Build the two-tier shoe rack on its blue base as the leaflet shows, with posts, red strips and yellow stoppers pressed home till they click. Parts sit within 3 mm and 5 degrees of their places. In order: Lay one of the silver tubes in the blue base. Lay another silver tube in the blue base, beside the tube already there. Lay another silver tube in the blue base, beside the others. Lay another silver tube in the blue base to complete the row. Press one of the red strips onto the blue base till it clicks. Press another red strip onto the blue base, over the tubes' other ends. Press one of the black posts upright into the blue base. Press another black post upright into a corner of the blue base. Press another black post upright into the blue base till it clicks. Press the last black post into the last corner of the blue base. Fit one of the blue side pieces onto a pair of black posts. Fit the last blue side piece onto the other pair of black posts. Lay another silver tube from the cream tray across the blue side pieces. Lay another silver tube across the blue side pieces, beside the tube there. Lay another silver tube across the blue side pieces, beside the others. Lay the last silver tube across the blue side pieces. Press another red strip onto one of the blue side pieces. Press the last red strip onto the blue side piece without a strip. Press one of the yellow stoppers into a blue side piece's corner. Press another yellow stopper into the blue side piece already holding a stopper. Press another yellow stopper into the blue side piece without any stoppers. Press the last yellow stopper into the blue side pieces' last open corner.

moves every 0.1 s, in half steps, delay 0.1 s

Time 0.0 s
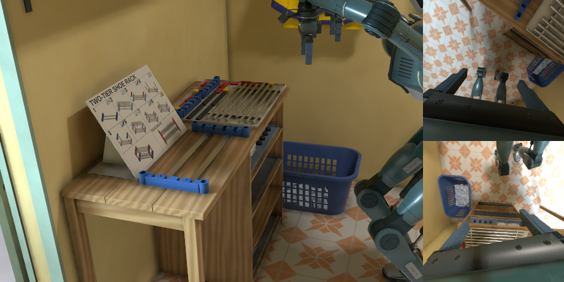C524 R616618741499600500494500400110e666584793 L573616658500600500506500600110e613572595

hold
R500494500 L500494500
R500482500e500482500 L500482500e500482500
R500466500e500464500 L500466500e500464500
R500454500e500456500 L500454500e500456500
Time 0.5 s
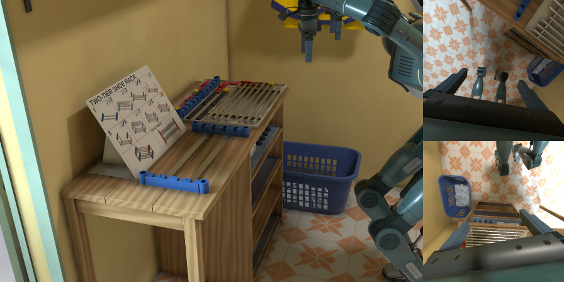C524 R616613741499600500494500400110e666580793 L573612658500600500506500600110e613568596

R500450500e501456498 L500450500e501456503
R500456500e500458500 L500454500e501460503
R500462500e500462500 L500462500e500462500
R500462500e500462500 L500464500e500462500
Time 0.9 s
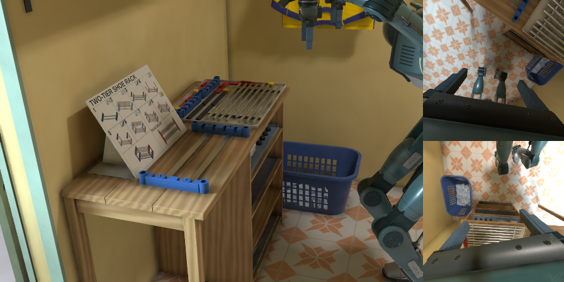C524 R616602741499600500494500400110e666570793 L573601658500600500506500600110e613558596

R500466500e499464502 L500466500e499464497
R500476500e501468503 L500476500e497466497
hold
hold
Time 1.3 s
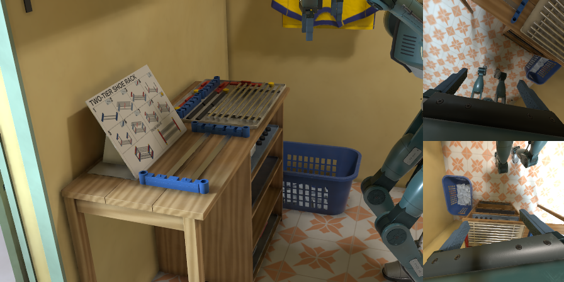C524 R616598741499600500494500400110e666564793 L573597658500600500506500600110e613552595

hold
hold
hold
hold
R499502496498500499500
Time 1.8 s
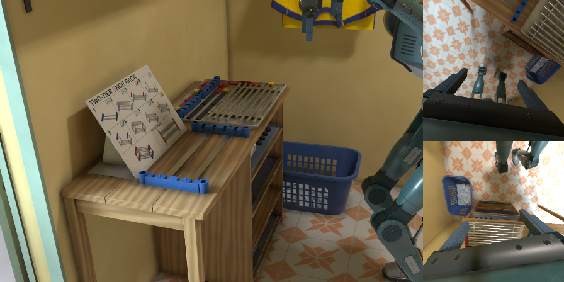C524 R616598741499600500494500400110e666564793 L573597658500600500506500600110e613552595

R500504487492502498500
R501508477486504498500
R500510466480506496500
R499510456475508494500
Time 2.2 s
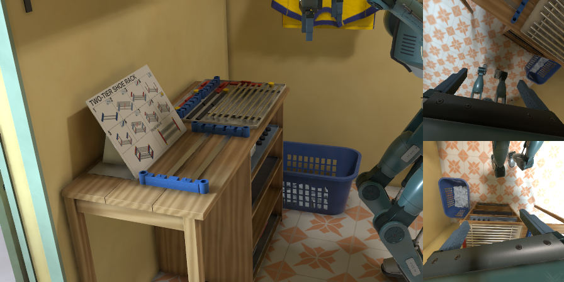C524 R616599737501600492492492401110e665565794 L573597658500600500506500600110e613552595

R500508446469512492500
R501506437464514489500
R501502429458518487500
R499494424453524483500
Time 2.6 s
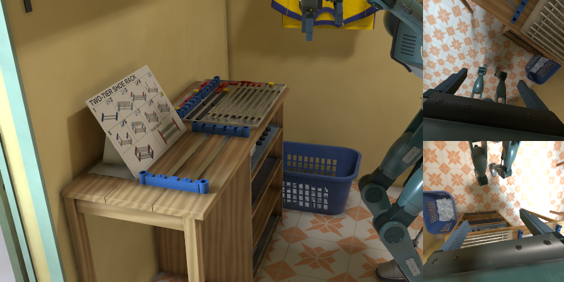C524 R616601724506594467481469407110e663569795 L573597658500600500506500600110e613552595

R497486422448528478500
R493476420446532473500
R487464422444536466500
R477454428441542461500
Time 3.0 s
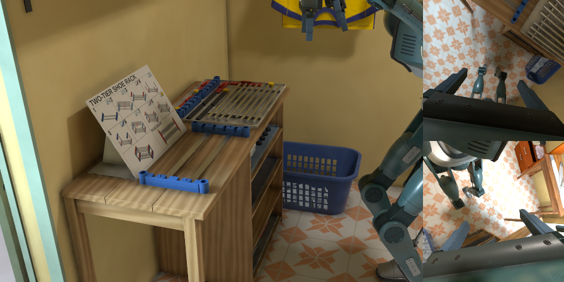C524 R615597707510573432454443432110e661573796 L573597658500600500506500600110e613552595

R463446438439548454500
R450442453439550447500
R432442470437554440500
R417450491439558435500
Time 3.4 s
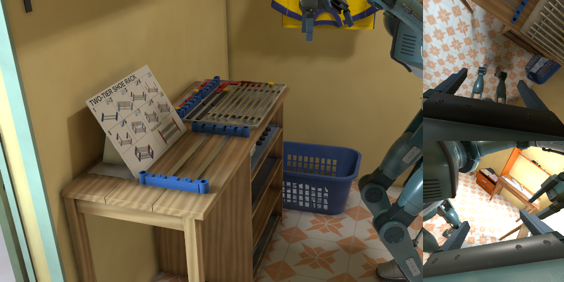C524 R606585694500532405417448483110e660579797 L573597658500600500506500600110e613552595

R404464512440560429500
R393482534440562423500
R387508553442562417500
R388538570445564416500
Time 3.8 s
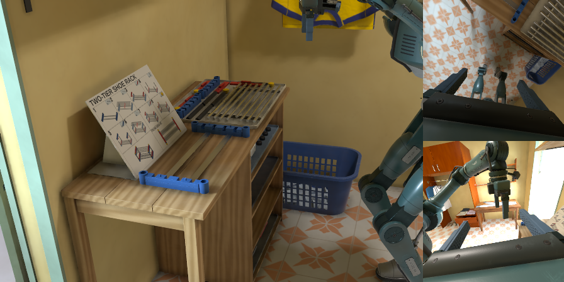C524 R584579699463498407407506537110e661586799 L573597658500600500506500600110e613552595

R396570585448564412500
R412598594450564411500
R431622600453566410500
R454638601459566412500e509526505
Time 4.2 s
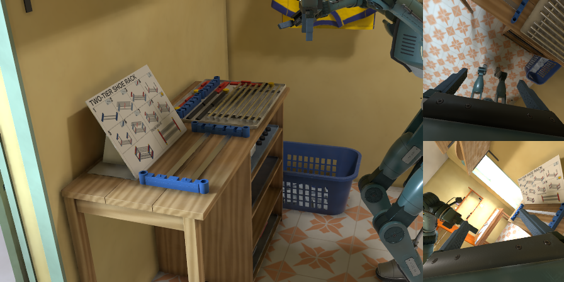C524 R563596717423506436460574555110e663591800 L573597658500600500506500600110e613552595

R474644603464566415500
R491642602466564420500
R506630596473564426500
R519620588478562430500e486510498
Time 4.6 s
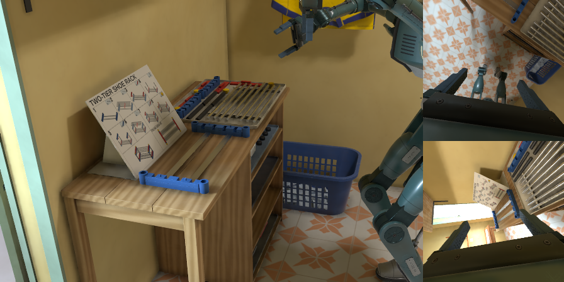C524 R558627740416545470537588531110e664595800 L573597658500600500506500600110e613552595

R532608579481560433500e487514500
R544594566484554438500e486512498
R554582555487550441500e483506495
R560570544488546446500e486506498
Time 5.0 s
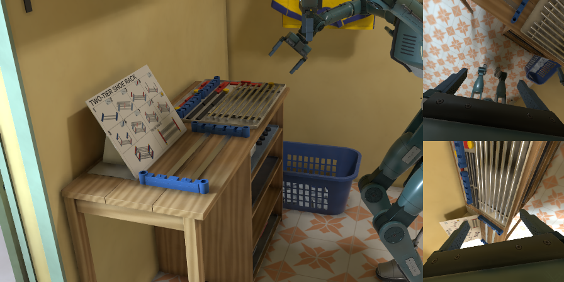C524 R566650756440580494580559492110e661597800 L573597658500600500506500600110e613552595

R561558534490542451500e489508495
R561546525493536454500e491510495
R559534519494530458500e489508496
R553526512495526463500e490504497
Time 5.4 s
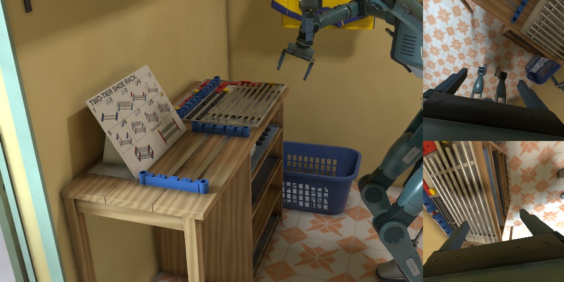C524 R579662763473596501589526463110e659599799 L573597658500600500506500600110e613552595

R546520508498522468500e490506497
R539514504498518474500e494506498
R530510503498512480500e496504499
R522506503500508487500e500502500
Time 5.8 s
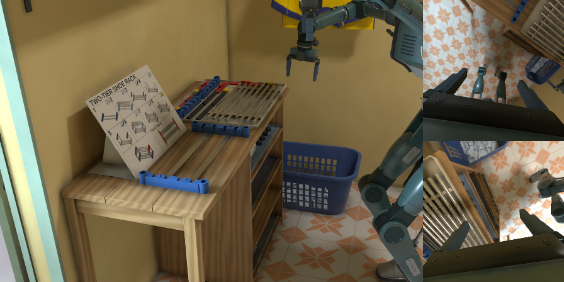C524 R589666765495600500585504448110e657600799 L573597658500600500506500600110e613552595

R512502502500506494500e500500500
R504500501499502496500e498502499
hold
hold
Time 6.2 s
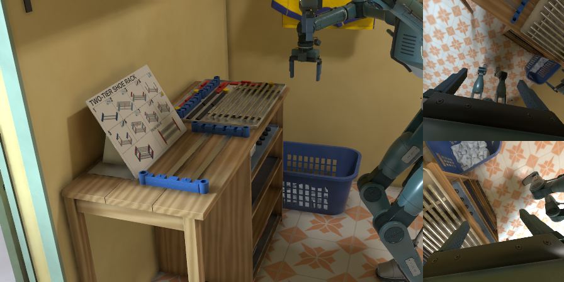C524 R591667765500600500584500445110e657600799 L573597658500600500506500600110e613552595

hold
hold
B505500502
B514501505
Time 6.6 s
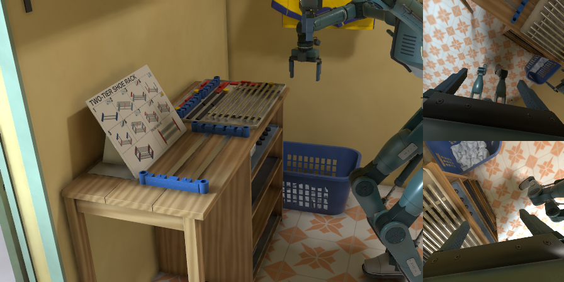C524 R590667765500600500584500446110e656600799 L572596657499600500506500600110e613552595

R498502499 B525503509
R496502499500500500500 B535504513
B544505517
B552505520
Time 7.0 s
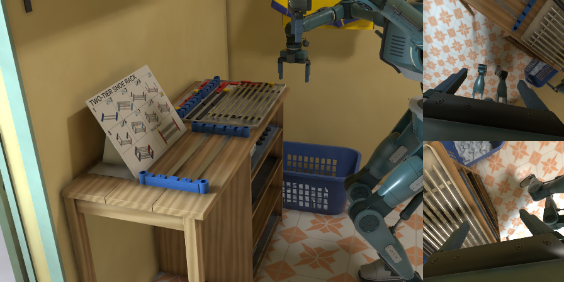C524 R572667760500600500586500449110e637600796 L559596652500600500502500600110e601552592

B558506522
B561507523
B564507524
B564507524
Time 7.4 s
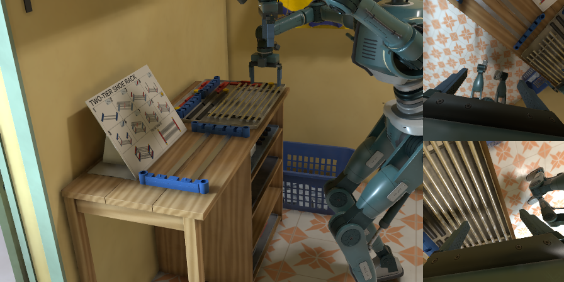C524 R539667750500600500589500455110e600600790 L533597641500600500495500600110e579552584

B564507524
B561507523
B557506522
B550506519
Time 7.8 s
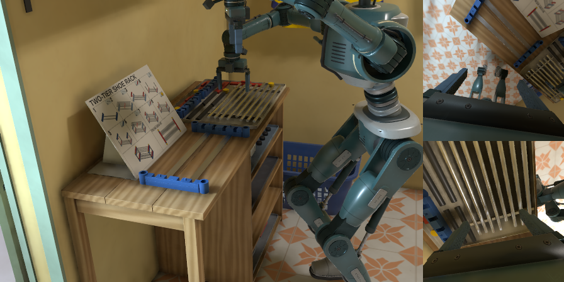C524 R505667736500600500592500462110e564600782 L507597628500600500488500599110e558552574

R502500501 B542505516
B533503513
B524502509
B514501505
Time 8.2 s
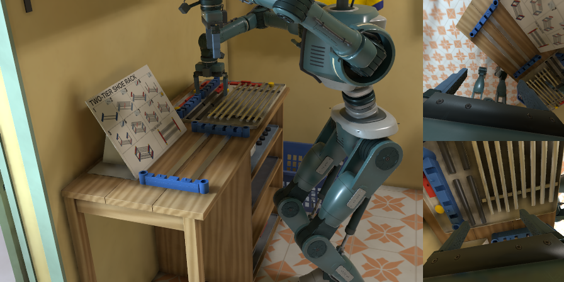C524 R487667728500600500594500466110e544600775 L493597619500600500484500599110e546552568

hold
hold
R510504520 L519504485500496500500 B500500500
R516514543500500500460 L536510465500490500500
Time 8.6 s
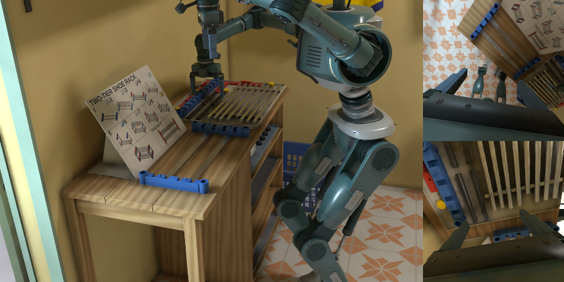C524 R487667729500600500594500466110e544600776 L494597618500600500482500598110e547552565

R525520562500500500460 L553516445500484500500
R532524579500500500460 L569518434500480500500
R535526589499502502460 L577518430500478500500e567506420
R536528591501502503460 L577520428501478498500e572510424
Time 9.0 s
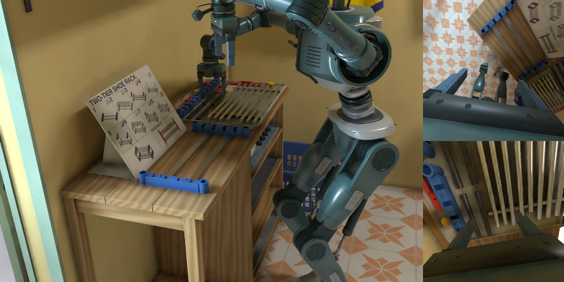C524 R493673746500600500594500465079e557600782 L508601604499600500469500595110e558553549

R536528591502500501460 L577520428501478498500e573520428
R536528591500500500460 L575522427499478497500e574528431
R536528587500502500460 L575522427499478497500e577534436
R533526582502502501465 L575520427499478497500e582542440
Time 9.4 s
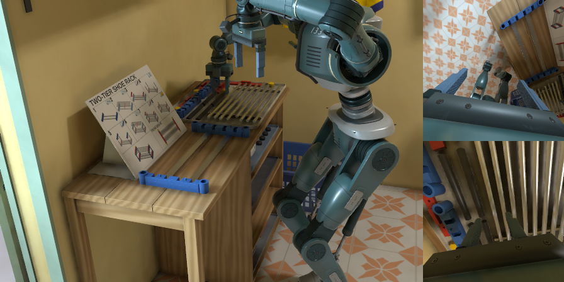C524 R501679766499600500594501465043e569598785 L525606588500600500453500588110e575559533

R524518564 L575520427501478498500e584552445
R517512541 L571518434500480500500
R509506519500500500500 L554514448498484499500
R502502507 L537510463499488497500
